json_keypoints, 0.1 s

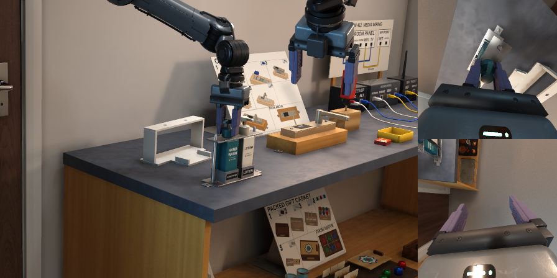R 477 -202 378, 14 41 -90, 88 -47 -8, 94. L 349 339 144, 1 0 -100, -90 43 0, 31. Camera 204 -1480 580, 5 97 -25, 100 -4 6
{"right": {"points": [459.5, -250.9, 485.8, 426.5, -174.5, 382.2, 526.5, -228.6, 373.3]}, "left": {"points": [348.0, 338.9, 264.1, 325.8, 350.3, 144.0, 371.7, 328.5, 144.2]}}

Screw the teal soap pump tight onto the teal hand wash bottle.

{"right": {"points": [459.8, -251.2, 486.3, 426.8, -175.0, 382.6, 526.8, -229.0, 373.8]}, "left": {"points": [348.4, 339.2, 263.1, 343.0, 347.4, 143.0, 355.4, 331.1, 143.1]}}
